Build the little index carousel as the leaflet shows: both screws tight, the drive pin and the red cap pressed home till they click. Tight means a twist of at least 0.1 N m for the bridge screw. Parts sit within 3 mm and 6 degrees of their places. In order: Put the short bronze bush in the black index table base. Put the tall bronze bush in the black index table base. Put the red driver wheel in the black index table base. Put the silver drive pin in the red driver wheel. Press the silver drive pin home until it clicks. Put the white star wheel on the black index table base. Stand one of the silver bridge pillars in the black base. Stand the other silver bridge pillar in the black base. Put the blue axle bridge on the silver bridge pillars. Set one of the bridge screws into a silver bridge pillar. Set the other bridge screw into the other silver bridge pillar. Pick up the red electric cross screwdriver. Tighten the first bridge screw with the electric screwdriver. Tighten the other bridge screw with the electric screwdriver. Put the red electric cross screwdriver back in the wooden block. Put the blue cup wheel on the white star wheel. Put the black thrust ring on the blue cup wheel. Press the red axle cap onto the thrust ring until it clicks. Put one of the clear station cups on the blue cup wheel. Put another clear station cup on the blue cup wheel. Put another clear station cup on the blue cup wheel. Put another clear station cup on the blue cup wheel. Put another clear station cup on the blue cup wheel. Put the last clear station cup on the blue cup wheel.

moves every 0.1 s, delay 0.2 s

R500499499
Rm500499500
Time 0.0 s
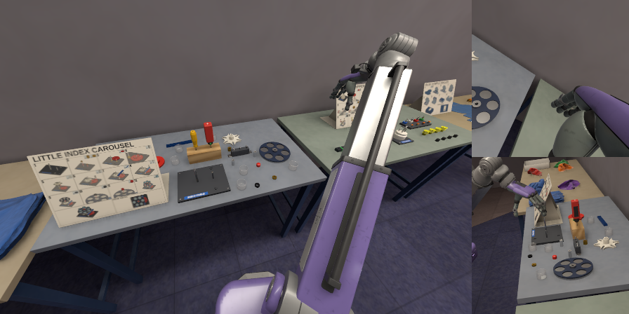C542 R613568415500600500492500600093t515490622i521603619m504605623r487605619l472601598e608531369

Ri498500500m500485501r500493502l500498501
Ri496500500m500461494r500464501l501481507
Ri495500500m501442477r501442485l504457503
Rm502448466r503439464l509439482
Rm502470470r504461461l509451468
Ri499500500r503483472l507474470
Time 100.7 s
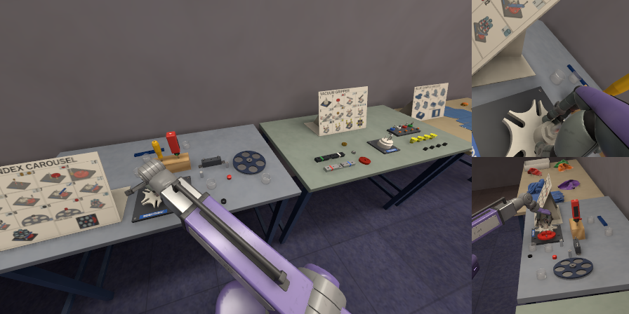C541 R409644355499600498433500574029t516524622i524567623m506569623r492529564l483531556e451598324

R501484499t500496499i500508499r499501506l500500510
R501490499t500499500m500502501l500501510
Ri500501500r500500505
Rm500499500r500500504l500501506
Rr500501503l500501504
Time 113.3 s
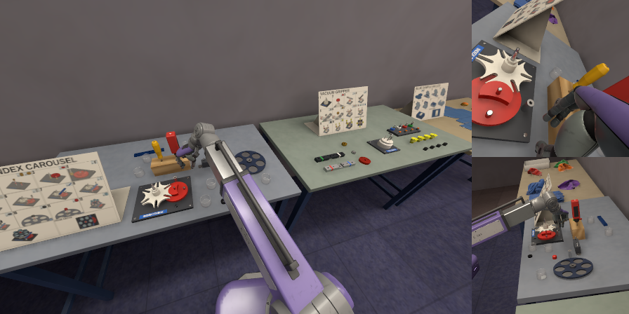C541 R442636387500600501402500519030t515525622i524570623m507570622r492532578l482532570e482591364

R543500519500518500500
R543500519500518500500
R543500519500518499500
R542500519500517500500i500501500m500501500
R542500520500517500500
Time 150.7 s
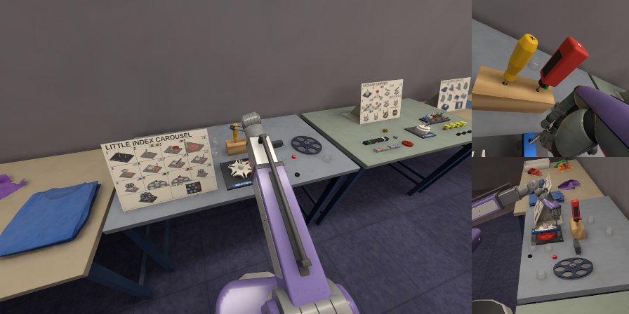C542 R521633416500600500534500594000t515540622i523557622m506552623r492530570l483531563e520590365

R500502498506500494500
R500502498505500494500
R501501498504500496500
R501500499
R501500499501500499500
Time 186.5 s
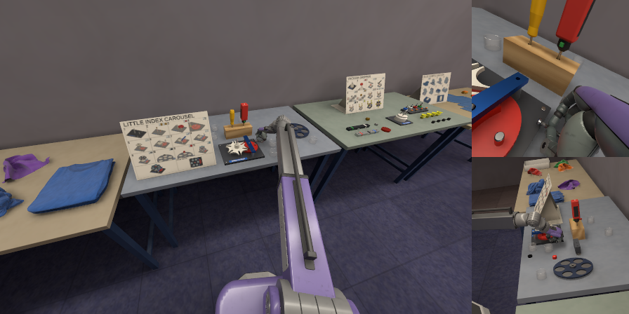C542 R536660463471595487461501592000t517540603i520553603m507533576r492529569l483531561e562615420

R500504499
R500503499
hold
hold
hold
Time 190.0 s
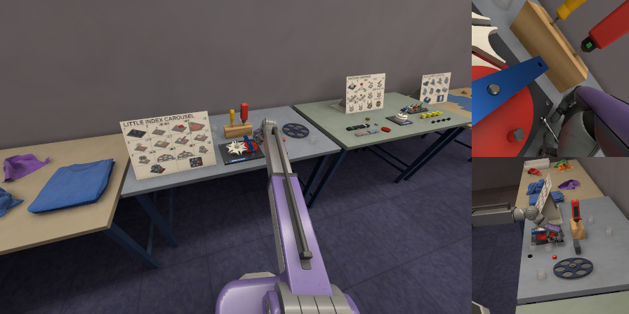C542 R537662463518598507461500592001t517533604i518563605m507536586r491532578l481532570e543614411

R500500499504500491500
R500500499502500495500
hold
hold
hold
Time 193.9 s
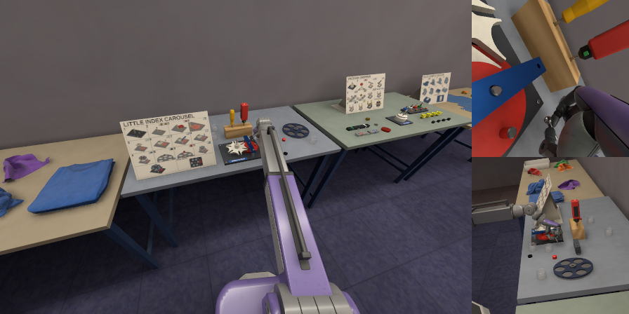C542 R539656464534593514461500592000t518539603i520554603m507533573r492529566l483531558e537611407

R492489499495502513500
R490487499493502516500
R490486499493503517500
R490486499493503518500
R489486499492503518500
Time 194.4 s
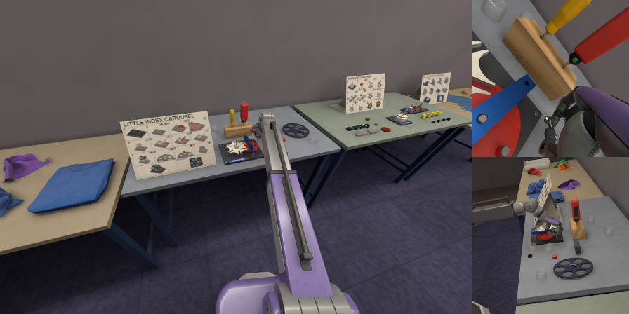C542 R534652463515599505464501593000t518539603i520554603m507533573r492529566l483531558e540605411

R489486499492503518500
R489486499493503519500
R490487499494504519500
R490488499494504519500
R489488498494503519500
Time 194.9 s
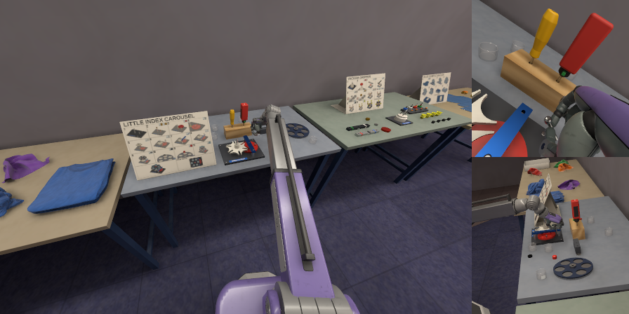C542 R527646463482598492469502595000t518539603i520554603m507533573r492529566l483531558e546600416

R489488498494503519500
R489488499494504518500
R489488499494504518500
R489489498494504519500
R489491498495504519500
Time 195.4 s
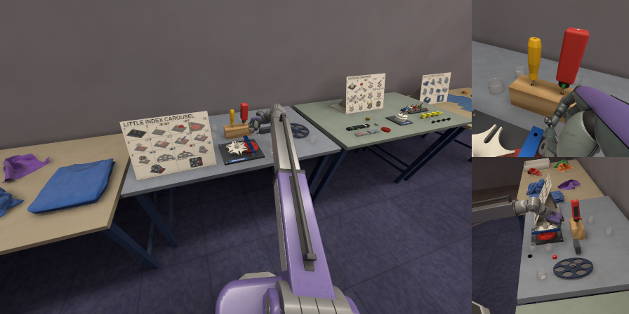C542 R519639462451586484475504597000t518539603i520554603m507533573r492529566l483531558e552600419

R490497498495503518500
R491504498496503516500
R494510499497502511500
R497512499499501506500
R499508499
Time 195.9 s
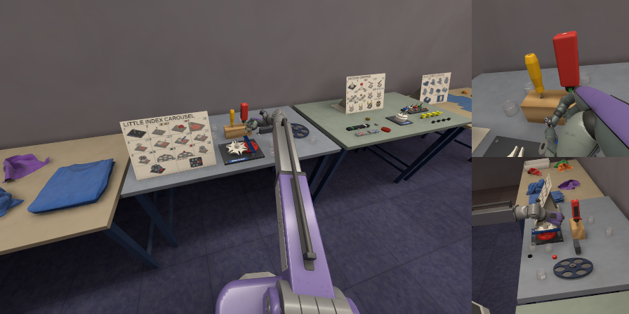C542 R513638461427565480479506598000t518539603i520554603m507533573r492529566l483531558e556607419

hold
R501499499
R501499499
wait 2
R501500499498500499500
R501501499497500498500
R501502499496500498500
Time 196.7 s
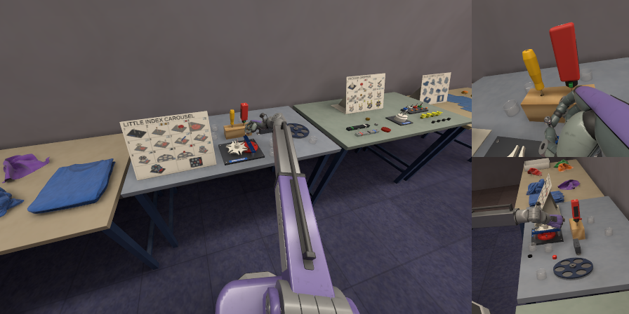C542 R512641461425563480479506598000t518539603i520554603m507533573r492529566l483531558e556612419

R501503499496500498500
R501504499
R501503499
hold
hold
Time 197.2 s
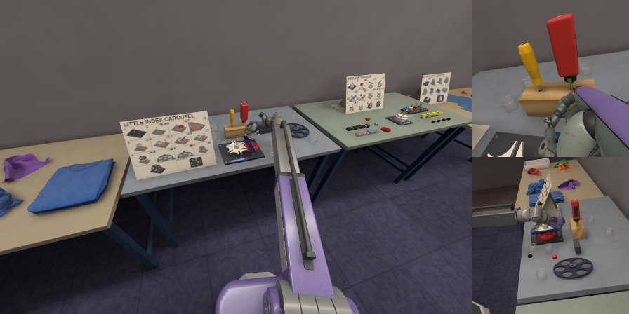C542 R513643461427564477480512597000t518539603i520554603m507533573r492529566l483531558e555612421

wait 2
R500501499
R500502499
R500504499
R501505499
R501505499
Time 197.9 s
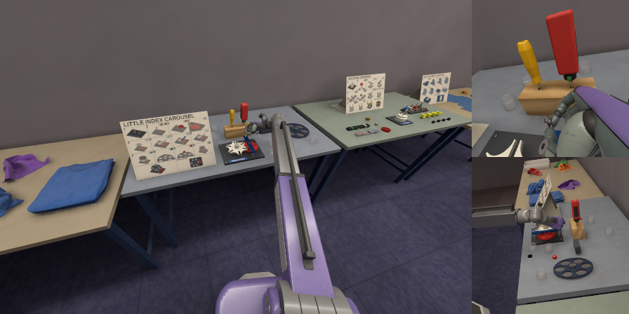C542 R513644461427564477480512597000t518539603i520554603m507533573r492529566l483531558e555613421

R501505499
R500505499
R500505499
R500504499
R501504499
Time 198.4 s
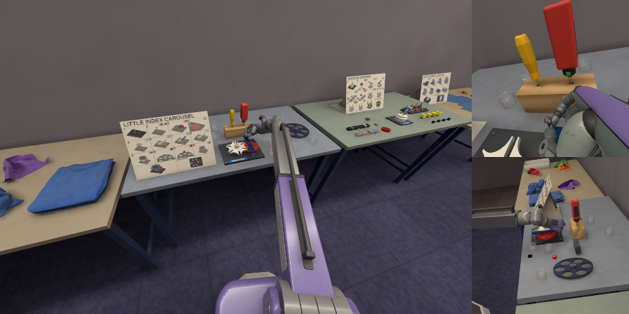C542 R513647461427564477480512597000t518539603i520554603m507533573r492529566l483531558e555615421

R501503499
hold
hold
Rt500503499l500500501
Rt500501500i500498499r500500499
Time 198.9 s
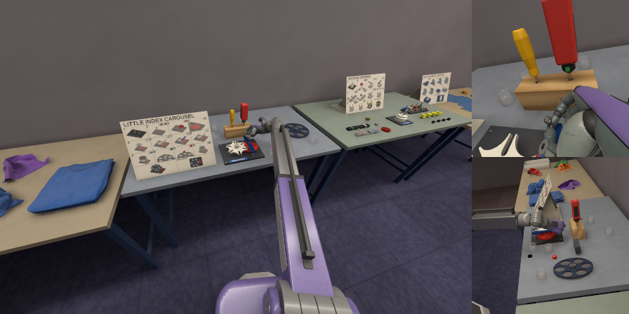C542 R513649461427564477480512597000t518539603i520554603m507533573r492529566l483531558e555617421

Rt500499500i500501500r500500501l501500500
Rr500500501l501500500
Ri500501500r500500499
Rt500499499i500501500r500500499
Rt500497500i500502501
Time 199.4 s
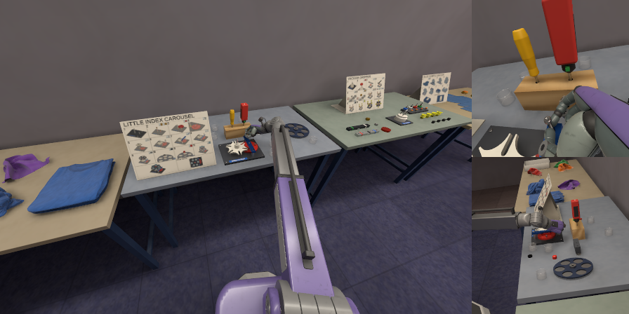C542 R513649461427564477480512597000t518538604i520555603m507533573r493529567l483531558e555617421

Rt500494500i499506501m500500502r500500502l500500502
Rt500496501m500501508r499500505
Rm500502510r499500506l499501508
Rt500501500m499503509r499500505l499501506
Rm499502506r500501504l500500504
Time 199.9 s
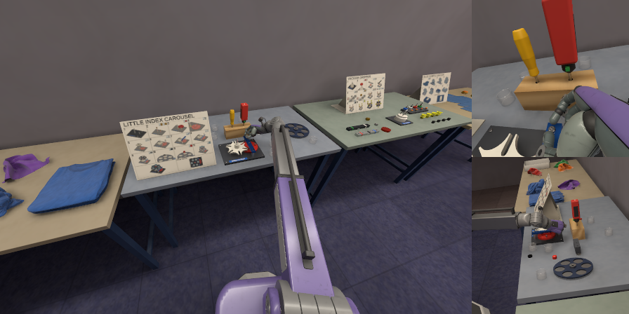C542 R513649461427564477480512597000t518533604i519561604m507533578r492529570l483531560e555617421

Rt500501500r500501503l500500505
Rm500501502r500501503
Rt500499500i500501500m500501502
Rt500498500i499503501r500501502l500501502
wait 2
Rt500499500l500501501
Rt500497500i500502500l500501501
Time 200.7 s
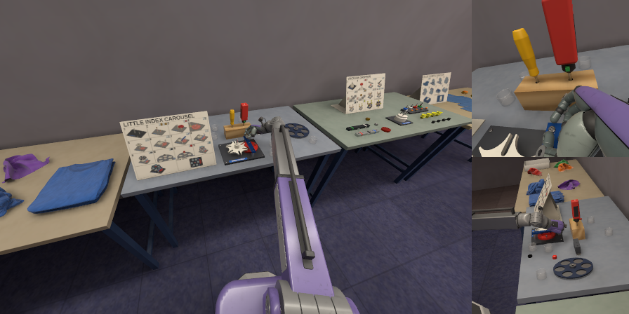C542 R513649461427564477480512597004t518532604i518564605m506536587r492531578l482532570e555617421

hold
hold
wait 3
R500494500
R500487499
R501479497501500497500
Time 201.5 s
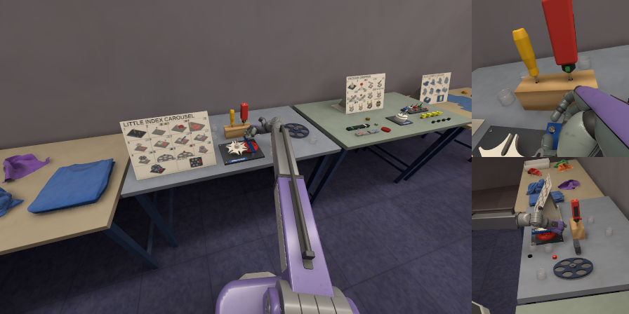C542 R513649461427564477480512597007t518529604i518566605m506536587r492531578l482532570e555617421

R503472495503499493500
R504472493505499488500
R505476491506498484500
R504481490507498483500
R504485490506498484500
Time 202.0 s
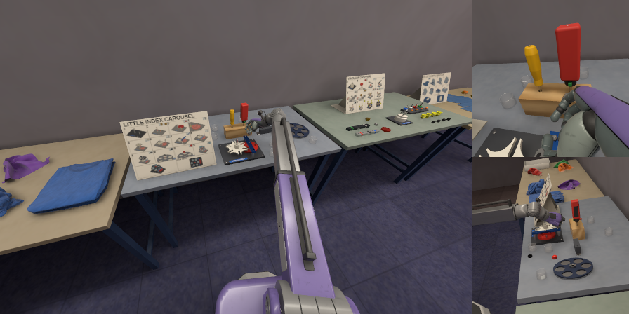C542 R514639460433571479480510597008t518529604i518566605m506536587r492531578l482532570e554606419

R504488492505499487500
R503492494504500491500
R501495496502500495500
hold
hold
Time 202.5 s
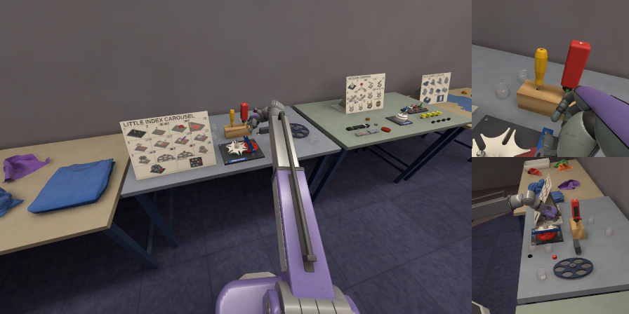C542 R517633456454588486480505598008t518529604i518566605m506536587r492531578l482532570e548594412

hold
R501499499t500499502i499502503m500501501
Rt500492509i499512511m499507513r499502507l500501502
Rt501479516i500526515m498525529r497515529l499505516
Rt498467515i501531510m498555533r495546543l493530533
Rt498470509i503524503m499555523r496561534l490553530
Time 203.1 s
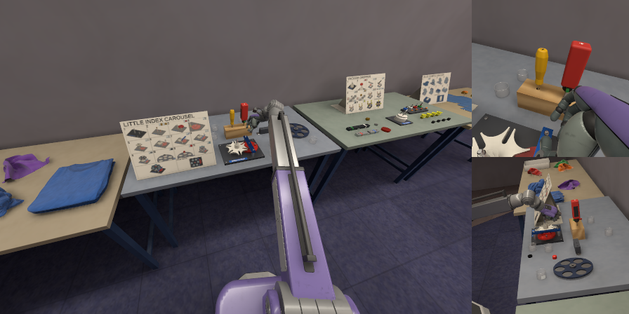C542 R517633456455588486480506598017t518524609i517573613m505540595r491532582l482533572e547593412

Rt499481503i504511500m500539508r499552515l492558513
Ri503505499m500521500r501533499l496537499
Rt498497500m500510499r501517496l500520494
Rt498500500i500501500m500505500r500506498l500509496
R500497499m500501500r500503499
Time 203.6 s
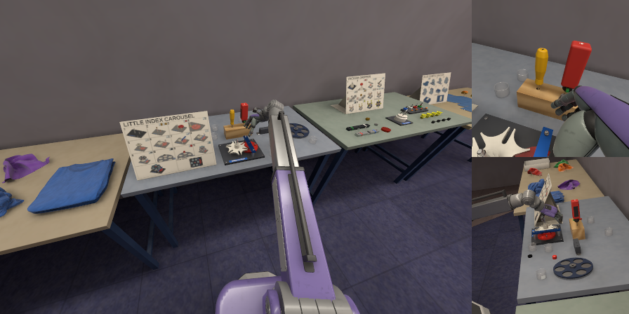C542 R517633456455588486480506598093t517491622i521603619m504601623r488599621l472594602e547593412

R500494499l500501499
R500486498501499498500t500501500i500499500r500500499
R500476496502499496500t500506501i500497501m500499500r500496500l500498501
R499465495502498494500t500501500i500499501r500499500l500501500
R499456494502498493500t500503500i500497501m500496500r500497500l500499501
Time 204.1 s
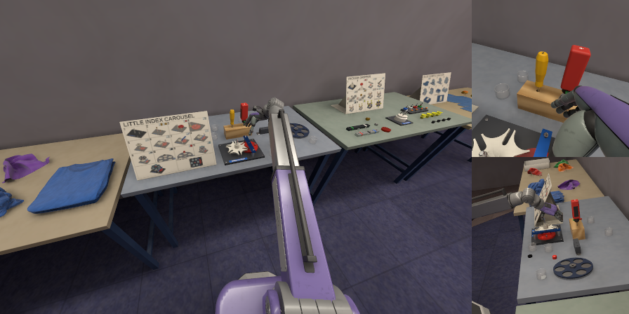C542 R517629456457589486480505598093t515491622i521602619m504604623r488604620l472600599e547591411

R499451494503498492500t500502499r500496500
R498449494503498491500i500497501m500496499l500498501
R498452494503498492500t500503500m500496500r500496500l500497502
R498457494502498493500t500504500i500498501m500496500
R499467495502499495500t500501500i500499500m500499500
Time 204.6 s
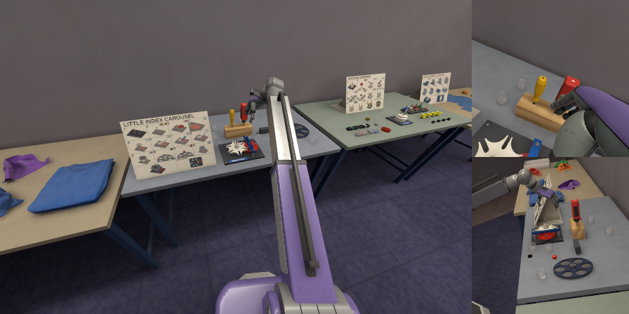C542 R516606453470595489477504597088t515496622i521599621m504599623r488598620l472598600e542570409

R500478497501499497500t500505500i500498500m500499500l500498501
R500489498t500501500m500499500
R501495499500500499500t500502500i500499500m500499500
Rt500501500i500496501m500497500r500498500l500499501
Rt499500500m500499500r499500500l501500500
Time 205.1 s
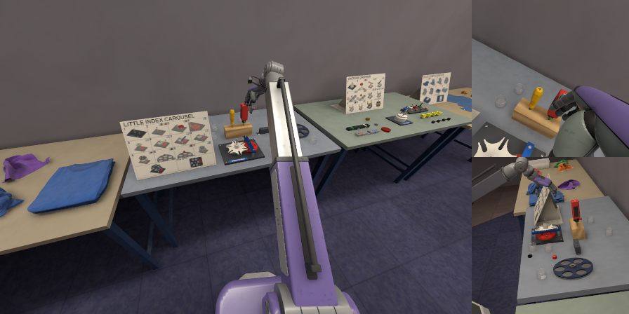C542 R516594452477597491476503597081t515500622i521596621m504596623r488596620l472595602e538556407

Rt500499500i500498501
Ri500501500r500501500l500501500 B502500500
Ri500502500 B509500500
B520501500
B533501500
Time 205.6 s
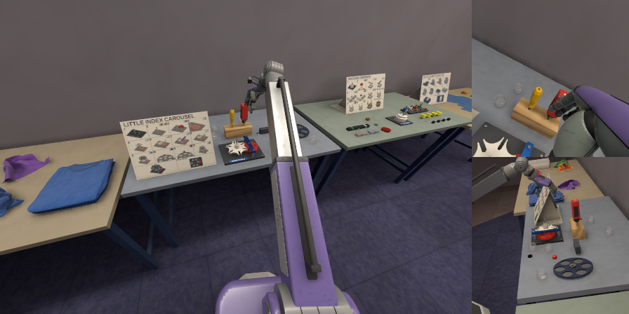C542 R516594452477597491476503597079t515500622i521594622m504595623r487596620l472595602e538556407

B543502500
B549502500
R500500500 B552502500
B553502500
B548502500
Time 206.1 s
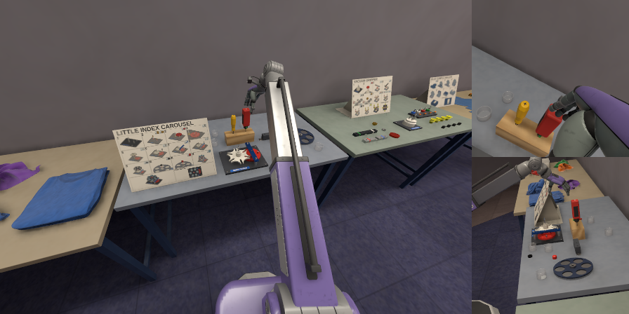C542 R517594455477597491477503597080t515500622i521594622m504595623r488596620l472595602e539555407

B540502501
B530501501
B518500500
hold
hold
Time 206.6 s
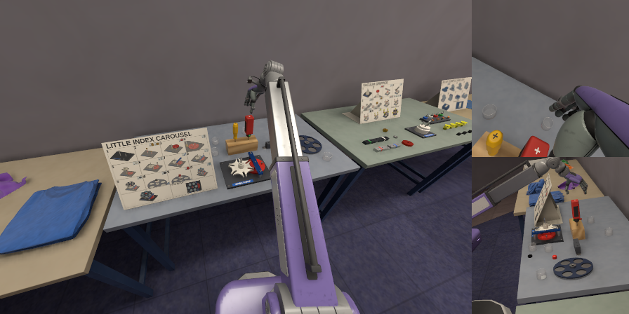C542 R521593453477597491477503597080t515500622i521594622m504595623r488596620l472595602e543554407

hold
hold
hold
hold
hold
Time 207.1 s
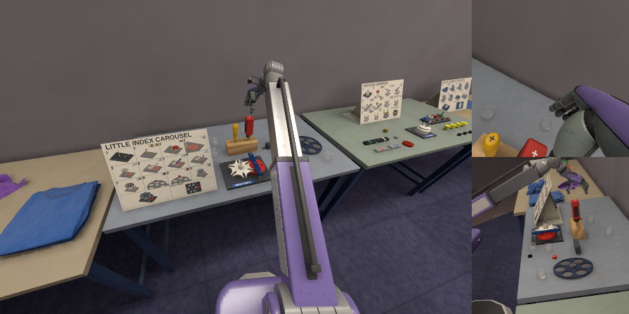C542 R518594451477597491477503597080t515500622i521594622m504595623r488596620l472595602e539556406

R500500498501500498500t500501500i500499500r500499500l500499500
R500502496502499496500t500506500i500497501m500498500r500496500l500497501
R499504493503498493500t500501500i500499500m500499500r500500499l500499500
R499506491504498490500t500503500i500497501m500496500r500497500l500499501
R498507490504498488500t500503500i500496501m500495500r500496500l500497502
R498508491504498489500i500495501r500494500l500496502
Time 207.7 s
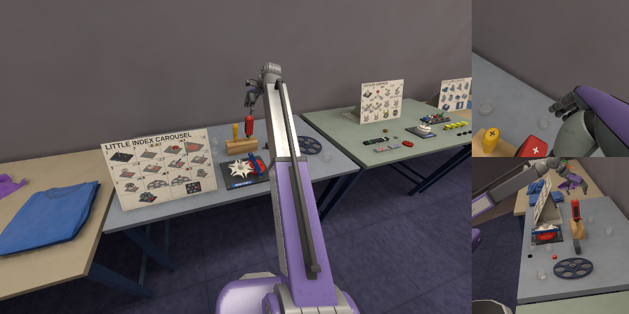C542 R518596449485599494475502597075t515503622i521593622m504594623r488594619l472593602e537556404

R498508493503498491500t500503500i500495501m500495500l500498501
R500507495502499495500t500503500r500497500l500497501
R500504497501499498500r500498500
Rt500499500i500502500
Rt500504500i500499500m500498500
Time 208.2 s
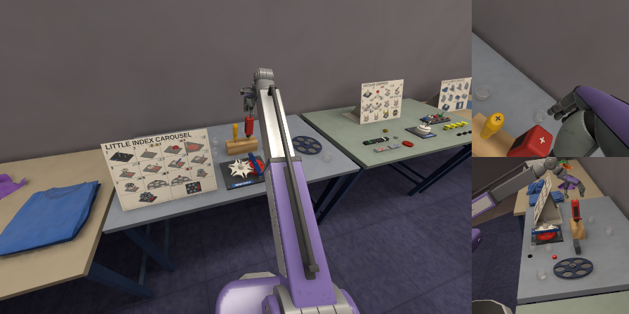C542 R520599448500600499473501596064t515507622i521586623m504587623r488588619l472589604e533559400

Rt499500500i500501500m500499500l500501500
R501499499t500502500l501500500
Rt500506499i500498500m500498499
Rt500501500i500499500m500501500
R501499499t500499500m500501500
hold
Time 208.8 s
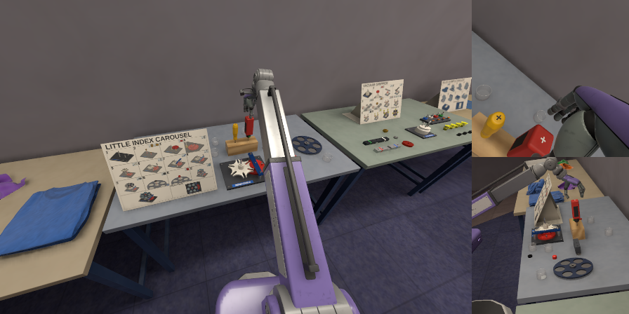C542 R520600448500600499473501596061t515510622i521586623m504585623r488587619l472588605e533559400

hold
R501505499
R501511498501500500500t500501500m500499500r500499500l500499500
R500518498
R500522498r500498500
R501524499t500504500i500499500
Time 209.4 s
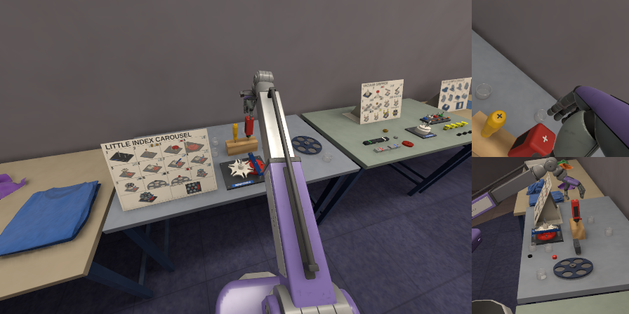C542 R520602448500600500473500596061t515509622i521586623m504586623r488587619l473587605e533561399

R501524499t500511499i500495500m500497500r500495500l500496501
R501519499t500502500i500498500r500497500l500503499
R501513499t500501500i500497500m500495500r500495500l500502500
R501506499t500499500i500497500m500495500r500495500l500502500
R501502499m500495500r500495500l500501500
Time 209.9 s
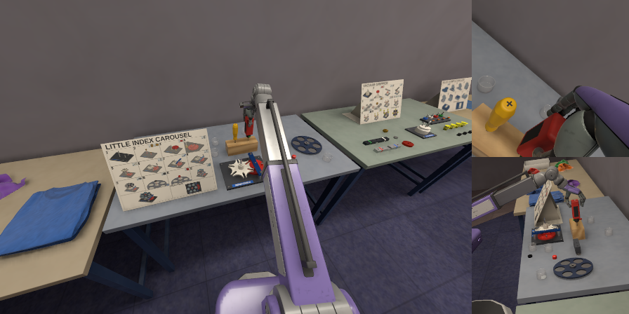C542 R517615446500600500473500596051t515517622i521582623m504583623r488582619l473585605e530573397

Rt500502500i500497500m500495500r500495500l500497501
R501500499t500502500i500497500m500495500r500495500l500496501
Rt500502500m500495500r500495500
Rt500502500i500496500m500495500r500495500l500496501
Rt500498500i500494500m500495500r500495500l500499500
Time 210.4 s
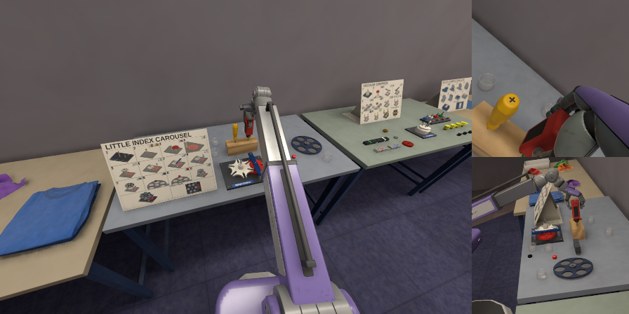C542 R520616448500600500473500596047t515516622i521579623m504576623r488576619l472586605e533574399

Ri500493500m500495500r500495500
Ri500493500m500501500r499500500l500499500
Ri500493500m500502500r500502500l500501500
Ri500493500
Rt500511499i500494499m500496499r500499500l500499501
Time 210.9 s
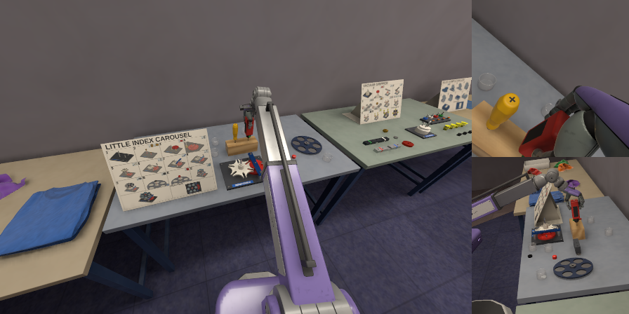C542 R520616448500600500473500596041t515514622i521570623m504570623r488569620l472582606e533574399

Rt502526494i500487497m500491498r500497499l500494501
Rt504539487i499481494m500488496r500495499l500491502
Rt504538486i499478493r500495499l500490501
Rt504538486i499475493m500487496l500489501
Rl500489500
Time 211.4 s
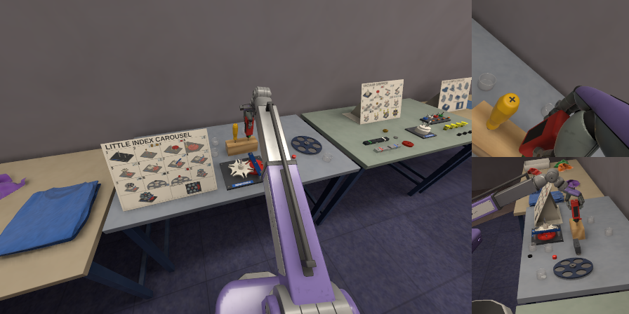C542 R520616448500600500473500596036t515517622i521569623m504569623r487570619l472578607e533574399

Rt503537486
Rr501496499
hold
hold
R500493499
R500486499
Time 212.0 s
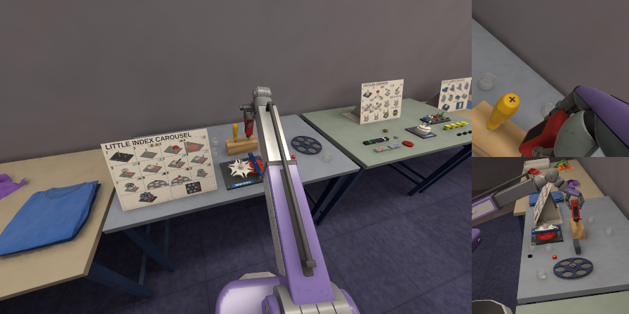C542 R520616448500600500473500596036t516518622i520569623m504569623r488569619l472564608e533574399

R501476498
R501468498
R501465499
R501466499
R501465497
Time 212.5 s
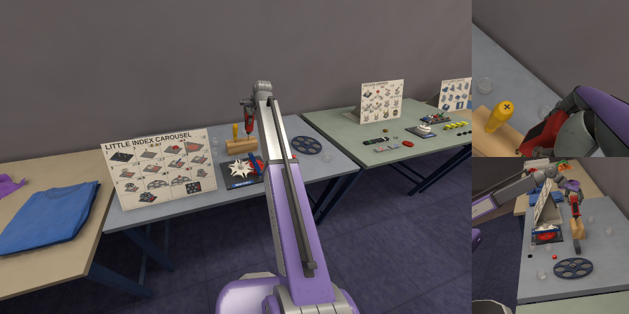C542 R517611446500600500473500596036t516518622i520569623m504569623r488569619l472564608e530568397

R502465491500502500500t501538486
R505472475500508500500
R508482459500513500500
R509492449501516500500
R510498446500518500500
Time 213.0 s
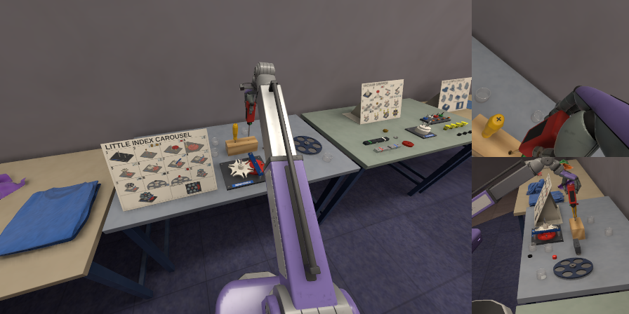C542 R518593442500600500477500597036t515518622i520569623m504569623r488569619l472564608e530554393

R510500445500518500500
R510500446499518500500
R510500445499518500500
R511500445499518499500
R511501445499517499500
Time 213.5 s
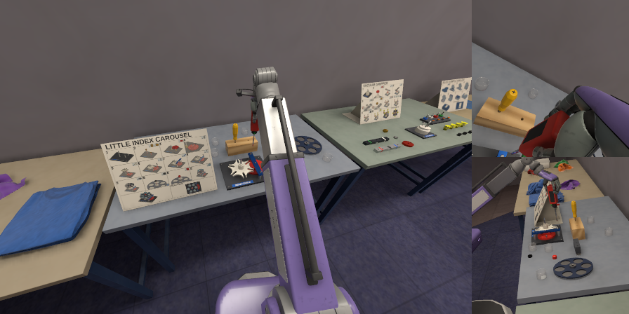C542 R525591417499600501508499600036t515518622i520568623m504569623r488569619l472564608e530554367

R510502447499517500500
R509509455499515500500
R507516464499512500500
R505518478499507499500
R502515490499503499500
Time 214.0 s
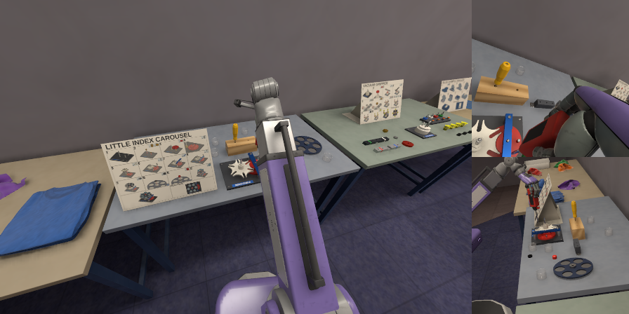C542 R530593390499600501538499593036t515518622i520568623m504569623r488569619l472564608e527558343

R501508498
hold
hold
hold
R503499501499500501500
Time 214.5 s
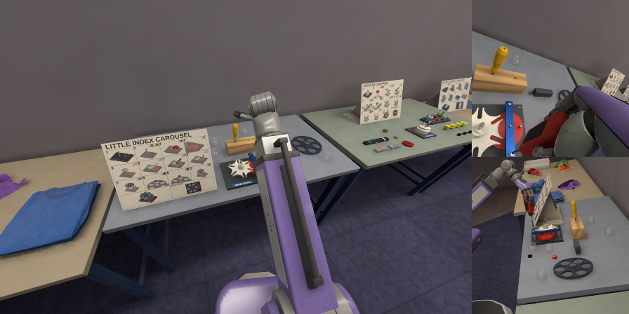C542 R531599385500600500544499590036t515518622i520568623m504569623r488569619l472564608e526564337

R506500502
R506501503498500501500
R505502502
R503501501
hold
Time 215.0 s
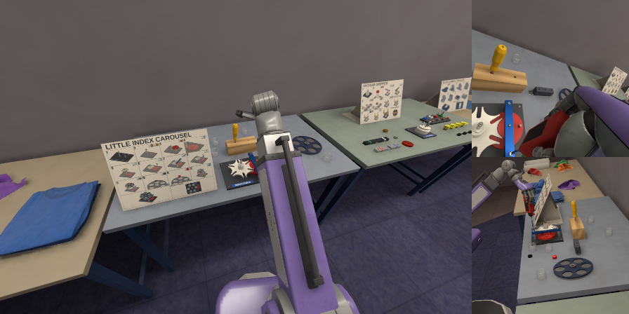C542 R532600386499600498544502590036t515518622i520568623m504569623r488569619l472564608e528564339

hold
R501499499
R501501499
R501502500t502538485r500497500
R501503500500501500500
R501504499
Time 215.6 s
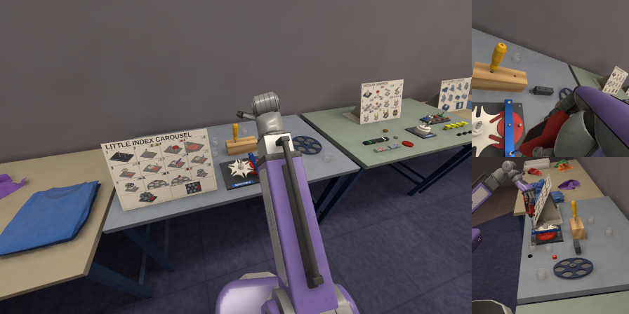C542 R533601386499600498544502590036t515518622i520568623m504569623r488569619l472564608e528564339

R500504499r500495499
R500504499
hold
hold
hold
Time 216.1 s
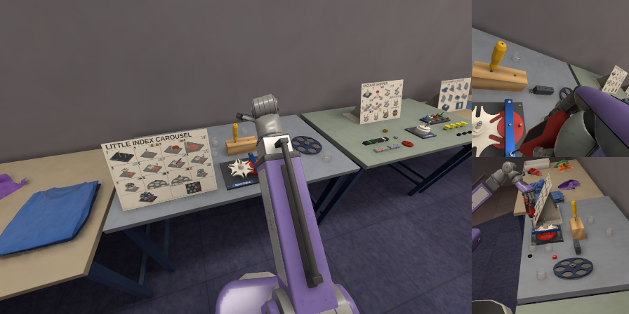C542 R533603386499600499544502590036t515518622i520568623m504569623r487569620l472564608e528566340

hold
hold
R501503500499501500500
hold
R501503499500501501500
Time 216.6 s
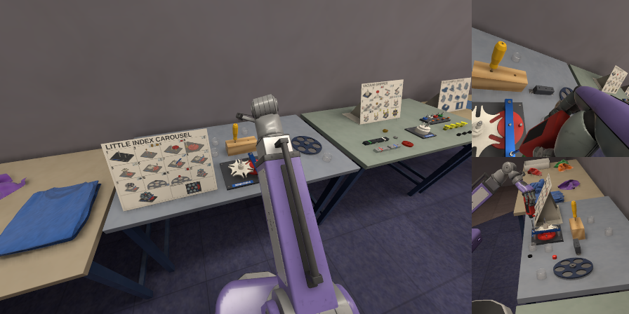C542 R533603386499600499544501590036t515518622i520568623m504569623r487569620l472564608e528566340

hold
R501503499
hold
R501503500499501500500
hold
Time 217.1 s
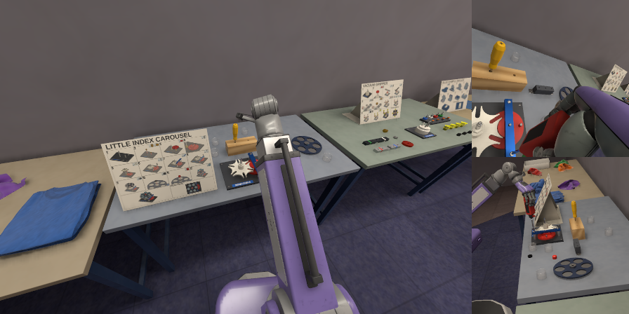C542 R533603386499600499545502589036t515518622i520568623m504569623r487569620l472564608e528566340

R501503499
hold
R501503499
hold
R501503500500501500500
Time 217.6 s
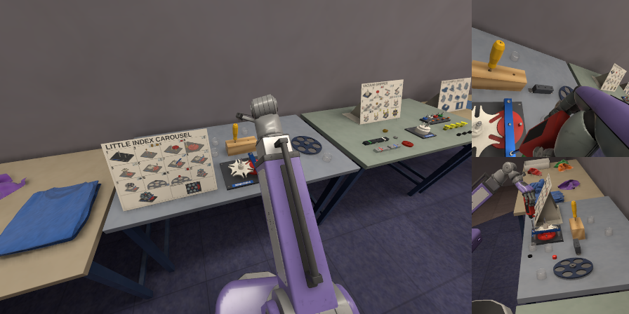C542 R533603386499600498546502589036t515518622i520568623m504569623r487569620l472564608e528566340

hold
R500503499
hold
hold
R501504500
